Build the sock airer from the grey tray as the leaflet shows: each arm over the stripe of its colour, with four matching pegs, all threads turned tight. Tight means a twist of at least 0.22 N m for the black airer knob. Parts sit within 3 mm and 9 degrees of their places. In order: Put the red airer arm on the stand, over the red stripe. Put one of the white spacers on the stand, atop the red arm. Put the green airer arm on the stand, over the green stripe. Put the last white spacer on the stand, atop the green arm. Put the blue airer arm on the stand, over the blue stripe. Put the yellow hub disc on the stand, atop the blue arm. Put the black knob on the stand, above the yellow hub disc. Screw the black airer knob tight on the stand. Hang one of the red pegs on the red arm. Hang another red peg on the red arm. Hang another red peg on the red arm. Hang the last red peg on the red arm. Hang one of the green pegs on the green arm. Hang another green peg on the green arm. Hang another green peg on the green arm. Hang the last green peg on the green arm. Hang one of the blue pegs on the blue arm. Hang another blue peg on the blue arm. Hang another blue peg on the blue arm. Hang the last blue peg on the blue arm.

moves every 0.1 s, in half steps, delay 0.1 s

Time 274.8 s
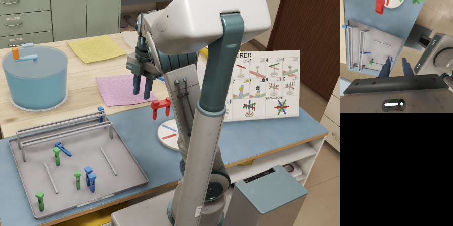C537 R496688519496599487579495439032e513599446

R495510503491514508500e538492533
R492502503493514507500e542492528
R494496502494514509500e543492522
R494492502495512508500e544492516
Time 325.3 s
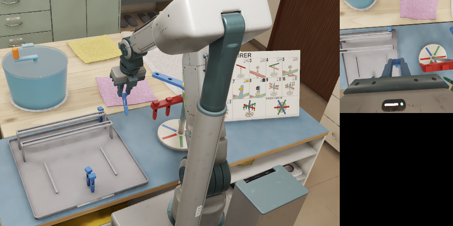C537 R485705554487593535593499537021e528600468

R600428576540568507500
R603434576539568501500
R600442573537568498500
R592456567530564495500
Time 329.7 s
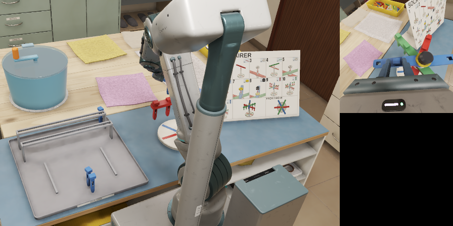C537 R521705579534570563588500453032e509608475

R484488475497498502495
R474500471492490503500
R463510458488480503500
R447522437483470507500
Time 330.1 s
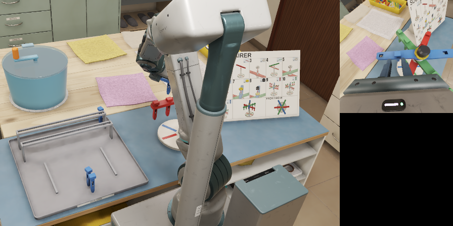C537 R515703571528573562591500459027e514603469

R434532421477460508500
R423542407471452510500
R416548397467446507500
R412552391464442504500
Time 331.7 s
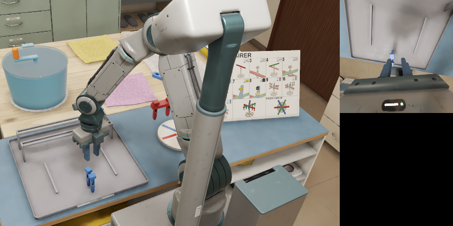C537 R457739496499600501571500571027e507609477

R492506491
hold
hold
hold
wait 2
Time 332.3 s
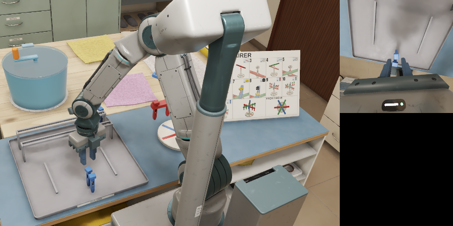C537 R456740494499600501570500571027e506610477

R500518500500504500500
R500534500500506500500
R499544498499506498500
R498542501
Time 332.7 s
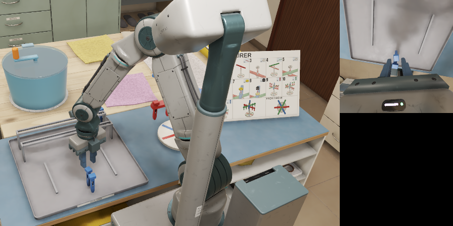C537 R456746494500600501573500569027e502613479

R498536501500502500500
R500526500
R502514499
hold
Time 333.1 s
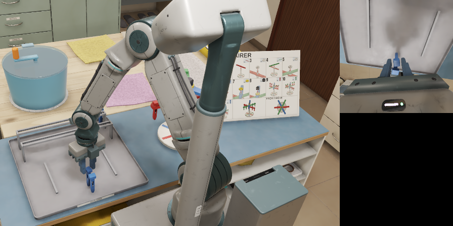C537 R456752494500600500573500568027e498616481

hold
R498500501
hold
R500500500
hold
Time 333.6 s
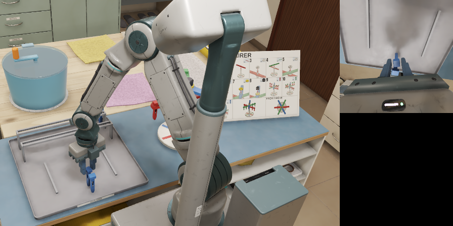C537 R456752494500600501573500568027e498616481

hold
R500500500500500500473
hold
hold
hold
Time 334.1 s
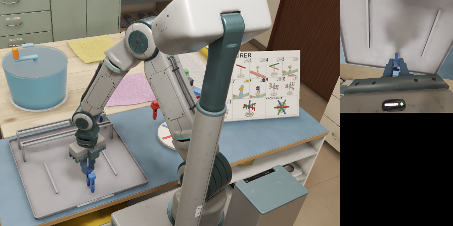C537 R456752494500600501573500568017e498616481

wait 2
R506486506
R513470513
R530452528500498500500
R546440541
R567430554500496500500
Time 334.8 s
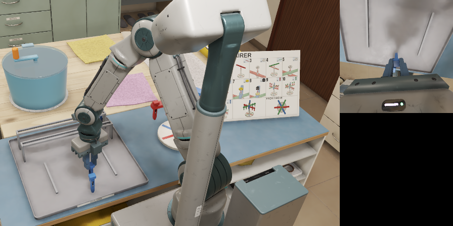C537 R460745498500600501573500569017e508611480

R581426562500494500500
R589424563500492500500
R590424565500492500500
R592424564499492498500
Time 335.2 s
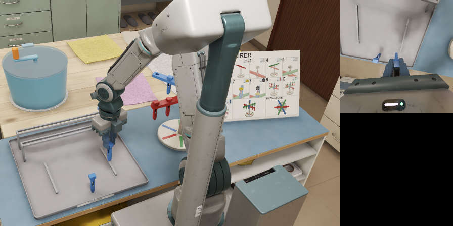C537 R475731509499600501570500571017e522604476

R592424564501492497500
R591426562502492499500
R591428562500490500500
R591428562500490500500
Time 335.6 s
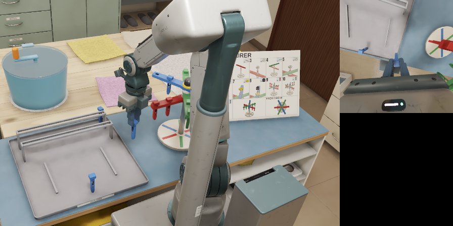C537 R493716522499600501566499575017e534599467

R592428564499490498500
R592428564500492500500
R595432565500492500500
R598438565500490500500
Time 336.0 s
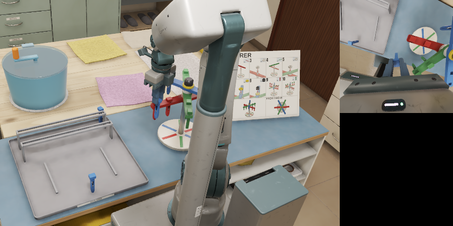C537 R515699537499600501560500580017e540598463

R599442564502490499500
R603450566502490499500
R607460564500490500500e533512536
R603478559500490500500e537516542
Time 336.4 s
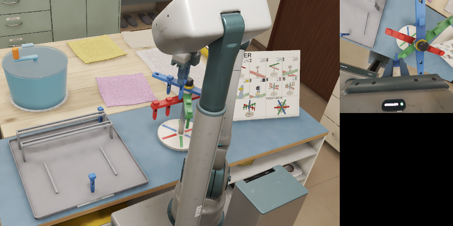C537 R533688549499600502555499584017e544598466

R594492553500492500500
R572506537502494499500
R550514525502496499500
R525512512
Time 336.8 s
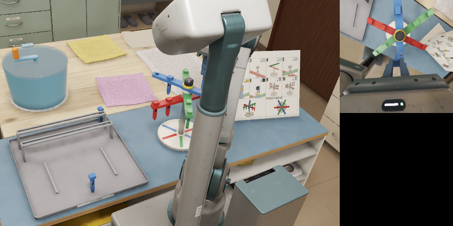C537 R554686560499600501549499587017e552602475

R510504505
R503500501
hold
hold
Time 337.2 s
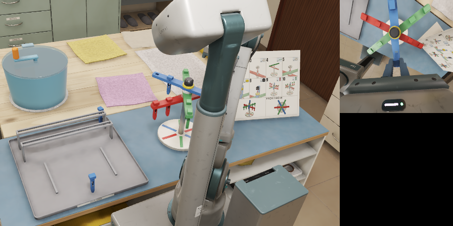C537 R556687561499600502549499587017e552602476

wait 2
R498510501497500499500
R498518501496498498500
R499520503
R498518501
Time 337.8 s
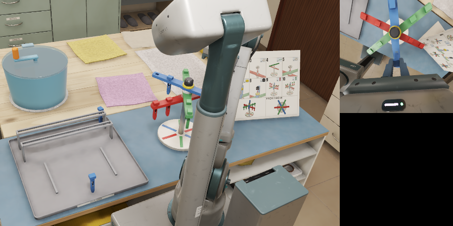C537 R556689561500600500549500587017e552603477

R500518500
R500520500
R500530500
R500542500
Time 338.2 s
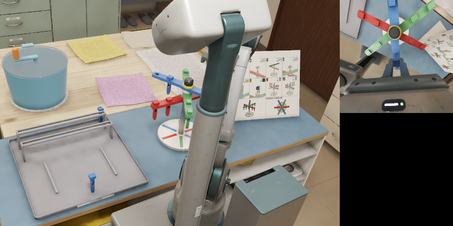C537 R556694561500600500548500588017e553604479

R500554500
R501558502
R500550500
R500536500
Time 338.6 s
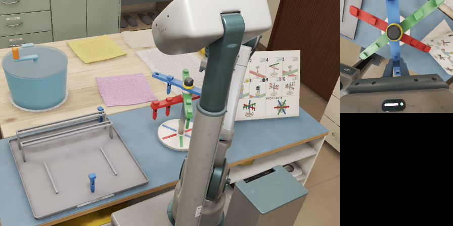C537 R556705561500600500548500588017e554606483

R499518498
R500506500
hold
hold
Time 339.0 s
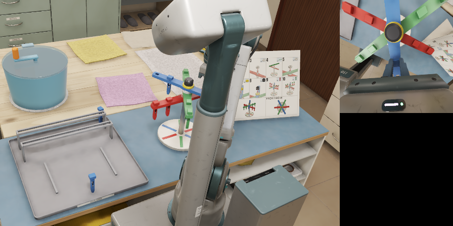C537 R556708561500600500548500588017e554606484

R498502501500500500511
hold
R500502500
hold
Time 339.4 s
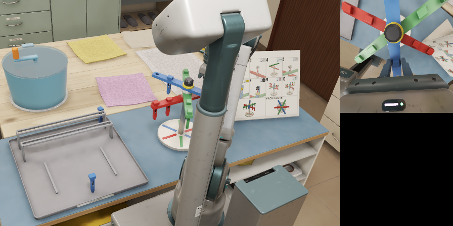C537 R556708561500600500548500588028e554607484

hold
hold
R498482501
R498466501
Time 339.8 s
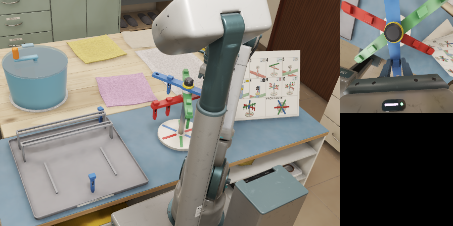C537 R556708561500600500548500588028e554606484

R497462502
R494474499500498500500
R482486490500494500500
R467494476500488500500
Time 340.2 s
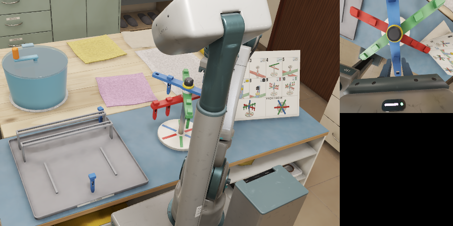C537 R554701561500600500547500588028e553605481

R445504457500480500500
R429512443500472500500
R412520428498466501500
R403524420498462501500
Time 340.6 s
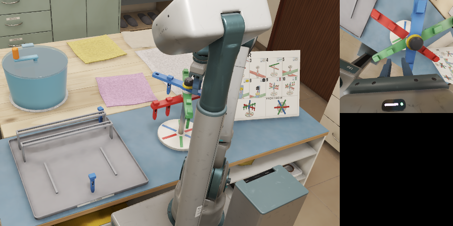C537 R543703552500600501533499594028e549602475

R399528415498462501500
R399530415498462501500
R400532417498460501500
R400534420500460500500
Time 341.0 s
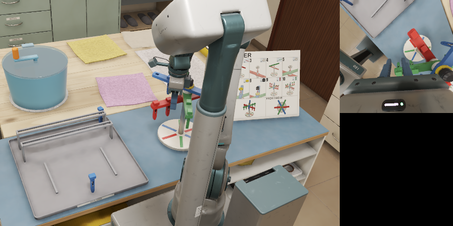C537 R522709535499600500506501600028e543599467

R400534420501462502500
R400536420501466502500
R404540422500468500500
R403542425500468500500
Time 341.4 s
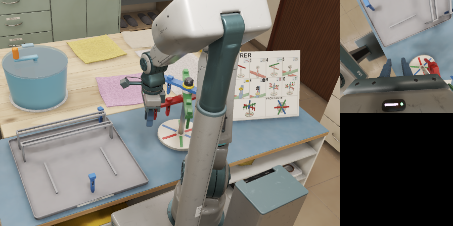C537 R499717516500600500477500597028e537598464

R403546425498472501500
R403548425499476503500e464516540
R404552426501478502500
R406554430501482502500
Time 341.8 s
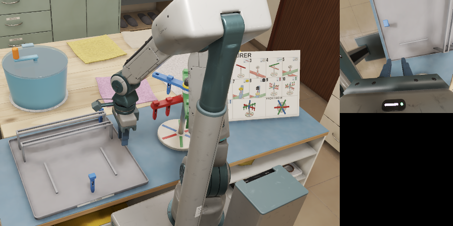C537 R479727501499600500459500591028e529601471

R414554434500488500500
R425552444500494500500
R444542458
R461532470
